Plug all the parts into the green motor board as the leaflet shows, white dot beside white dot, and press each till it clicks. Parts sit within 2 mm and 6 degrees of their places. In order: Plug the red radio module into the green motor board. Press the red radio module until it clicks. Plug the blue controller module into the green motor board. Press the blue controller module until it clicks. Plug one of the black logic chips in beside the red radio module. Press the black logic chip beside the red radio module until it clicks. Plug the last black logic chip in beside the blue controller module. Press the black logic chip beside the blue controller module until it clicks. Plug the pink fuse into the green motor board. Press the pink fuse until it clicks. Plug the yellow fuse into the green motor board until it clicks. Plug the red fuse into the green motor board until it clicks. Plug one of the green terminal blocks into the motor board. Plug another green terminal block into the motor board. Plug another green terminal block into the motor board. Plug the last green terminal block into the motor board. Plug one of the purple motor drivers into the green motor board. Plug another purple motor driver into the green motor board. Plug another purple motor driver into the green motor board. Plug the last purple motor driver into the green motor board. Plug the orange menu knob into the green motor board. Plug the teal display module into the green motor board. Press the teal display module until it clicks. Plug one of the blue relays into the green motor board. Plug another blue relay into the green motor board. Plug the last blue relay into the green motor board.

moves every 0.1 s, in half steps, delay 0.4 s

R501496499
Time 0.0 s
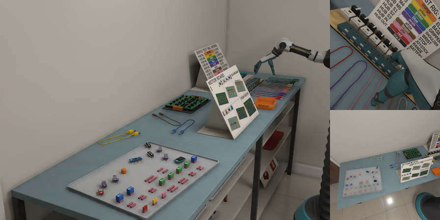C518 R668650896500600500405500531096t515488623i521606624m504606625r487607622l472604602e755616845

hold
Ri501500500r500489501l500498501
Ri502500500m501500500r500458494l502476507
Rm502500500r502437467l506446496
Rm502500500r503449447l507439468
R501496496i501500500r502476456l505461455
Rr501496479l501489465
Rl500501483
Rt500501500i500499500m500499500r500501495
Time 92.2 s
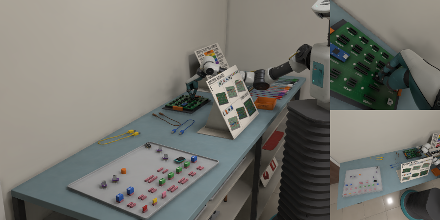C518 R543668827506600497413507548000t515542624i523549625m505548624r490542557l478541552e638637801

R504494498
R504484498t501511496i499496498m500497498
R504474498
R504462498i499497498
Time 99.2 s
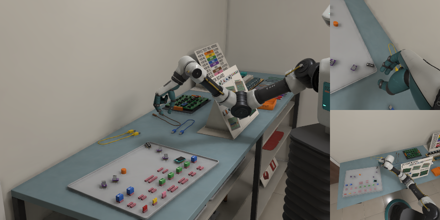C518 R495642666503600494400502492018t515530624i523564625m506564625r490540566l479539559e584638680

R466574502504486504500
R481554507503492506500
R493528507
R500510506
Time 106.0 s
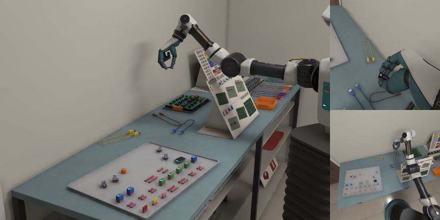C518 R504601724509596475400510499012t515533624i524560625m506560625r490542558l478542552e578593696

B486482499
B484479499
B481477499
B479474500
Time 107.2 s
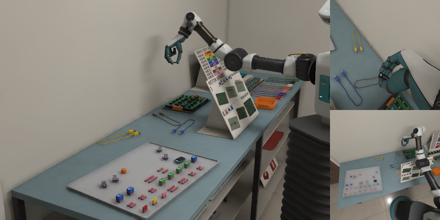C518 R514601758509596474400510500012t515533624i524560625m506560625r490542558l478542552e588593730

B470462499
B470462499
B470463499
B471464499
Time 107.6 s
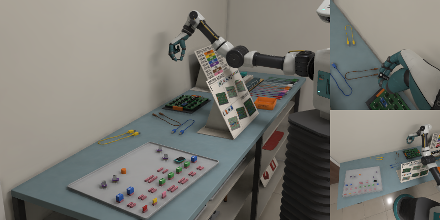C518 R520601780509596474400509500012t515533624i524560625m506560625r490542558l478542552e593593749

Rt501507498i499497499m500498500r500501499 B472465499
B473465500
B475468500
B476469499
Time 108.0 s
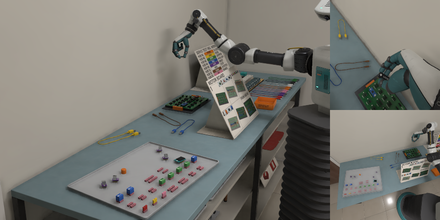C518 R525601797509596474400510501012t515533624i524560625m506560625r490542558l478542552e599593769

B477472499
B479474499
B481476499
B483479499
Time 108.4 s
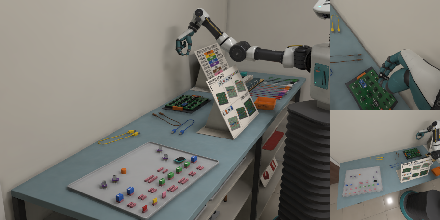C518 R530601816509596474400510501011t516534624i524560625m506560626r490542557l478542552e604593786

B485482500
B488485500
B491488500
B493491500
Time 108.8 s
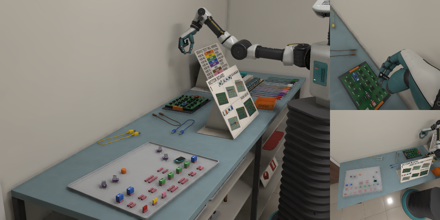C518 R534601828509596474400510501011t516534624i524560625m506560626r490542557l478542552e608593798

B496495500
hold
hold
R504502496
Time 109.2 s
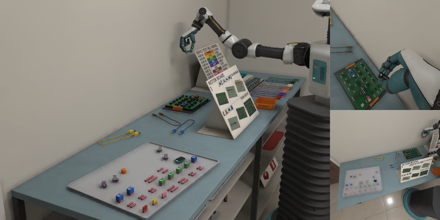C518 R536601833509596474400509501011t516534624i524560625m506560626r490542557l478542552e609593805

R500526503501508499500
R495552512504516498500
R492578509506522497500
R490588502510524495500
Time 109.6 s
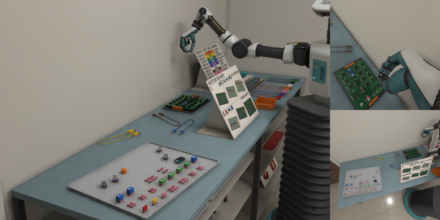C518 R536601833509596474400510501011t516534624i524560625m506560626r490542557l478542552e610593805

R492596488513526495500
R496598475515526495500
R500602462517524494500
R503604452518522495500
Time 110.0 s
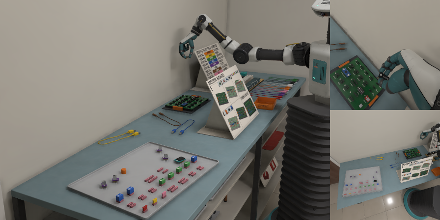C518 R533616835508597478402512516011t516534624i524560625m506560626r490542557l478542552e615604811

R507606444517522499500t500506498m500497498
R512606436517520502500
R518600435514518505500
R520592437513514509500
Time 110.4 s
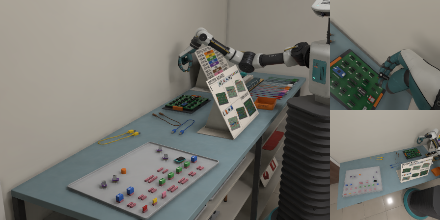C518 R533636829509599488406512533011t516534624i524560625m506560626r490542557l478542552e623617816

R519578447509512511500
R515562460508508510500
R510542474505506507500
R505520488
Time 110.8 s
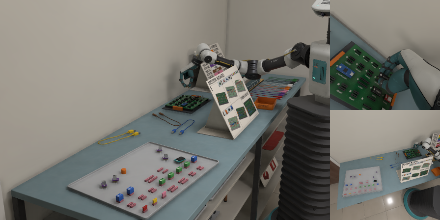C518 R535654818505600496410506543011t515533624i523560625m506560625r490542557l478542552e632629817

hold
hold
hold
R504496498
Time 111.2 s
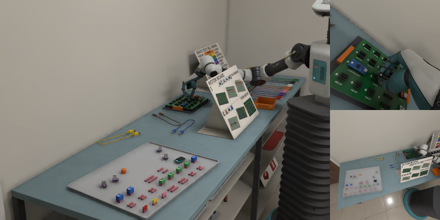C518 R536664813500600500412500547011t515533624i523560625m506560625r490542557l478542552e636636815

hold
R503500500
R501508501
R501514501
R501516499501500501500
R501510499
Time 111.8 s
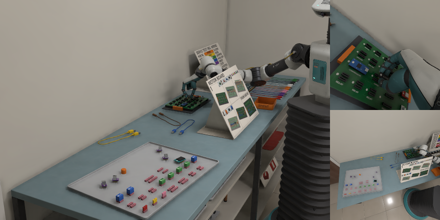C518 R536664813500600499412500547011t515533624i523560625m506560625r490542557l478542552e636636815

hold
R503498500
R503500500
R503502500
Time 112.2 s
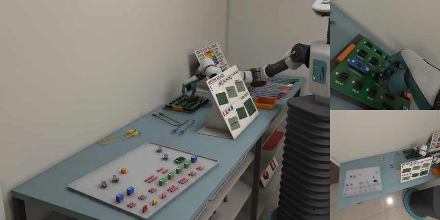C518 R536667813500600500412500547011t515533624i523560625m506560625r490542557l478542552e637638814

R503502500
R504502498
hold
R503500497
